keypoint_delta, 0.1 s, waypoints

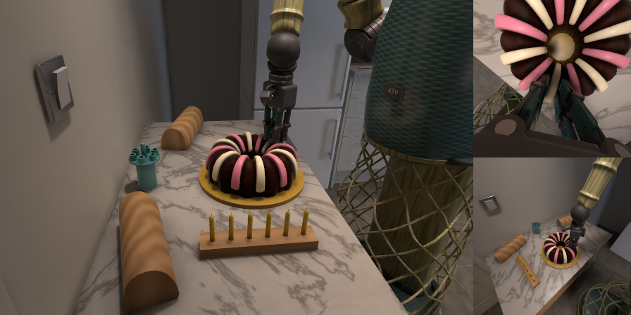R 116 346 815, -1 100 1, -60 -1 80, 23. Base. Camera 462, 1 46 89, 100 -2 0

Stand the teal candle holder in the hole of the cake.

R500494500499500500500500500 B500500500
